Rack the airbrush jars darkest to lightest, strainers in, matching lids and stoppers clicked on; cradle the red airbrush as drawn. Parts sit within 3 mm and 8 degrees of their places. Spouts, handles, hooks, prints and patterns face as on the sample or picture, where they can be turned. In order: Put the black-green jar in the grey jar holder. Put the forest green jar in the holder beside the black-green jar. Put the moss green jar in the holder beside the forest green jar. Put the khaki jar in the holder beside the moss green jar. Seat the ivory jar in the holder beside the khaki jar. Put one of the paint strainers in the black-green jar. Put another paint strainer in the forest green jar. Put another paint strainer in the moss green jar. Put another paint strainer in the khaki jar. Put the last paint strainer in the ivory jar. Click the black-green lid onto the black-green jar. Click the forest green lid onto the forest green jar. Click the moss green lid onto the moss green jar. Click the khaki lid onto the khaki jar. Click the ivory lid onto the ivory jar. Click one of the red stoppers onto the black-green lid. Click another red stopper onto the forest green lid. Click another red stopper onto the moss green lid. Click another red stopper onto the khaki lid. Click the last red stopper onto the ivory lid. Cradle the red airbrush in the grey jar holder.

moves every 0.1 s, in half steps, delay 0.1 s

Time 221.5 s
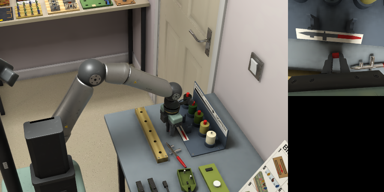C539 R527811560500600500544500410017e451710535

hold
hold
hold
R500500500500500500512
hold
hold
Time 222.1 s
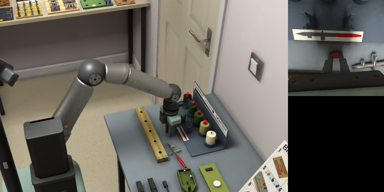C539 R527812560500600500541500409026e451710535

hold
R500494500
R500484500
R500474500499492504500
R497470501497480509500
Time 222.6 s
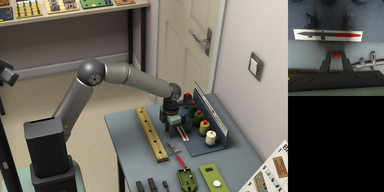C539 R526811560500600500541500409029e450710535

R495478502493468514500
R496490501488458517500
R497498501483452518500
R497500501483450519500
R498500499481448517500
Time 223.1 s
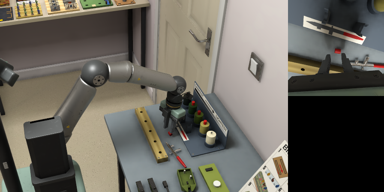C539 R526806560489599489568499427029e454713537

R498500499478448514500
R497498501476450513500e514516522
R501500498475450510500
R503500497477450507500
R504500501475448504500
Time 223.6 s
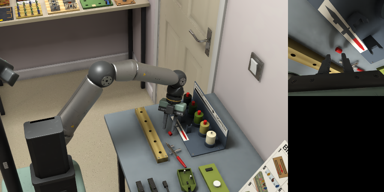C539 R525806560487592462595500468029e459717543

R506498500473448503500
R506496502475450500500
R506498500475450498500
R508496503474450495500
R507498505479458493500
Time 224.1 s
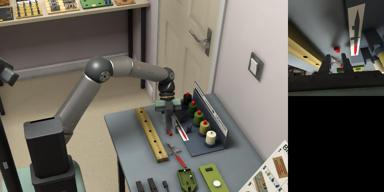C539 R527805560511579440598500518029e455717549

R505498504485470495500
R504498501492484497500
R502500501498494499500
hold
R500500500
